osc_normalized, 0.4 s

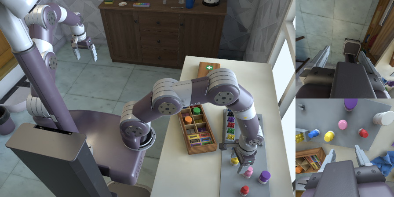R 140 -595 134, 1 1 -100, -93 -36 -1, 64. L 493 243 338, 0 0 -100, 0 -100 0, 94. Base. Camera -395 -399 1045, 66 23 -72, 26 -96 -7

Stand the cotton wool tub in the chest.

[-0.414, -0.393, -0.023, 0.007, 0.003, -0.014, -0.35, 0.000, 0.000, 0.000, 0.000, 0.000, 0.000, -1.00, 0.000, 0.000, 0.000]
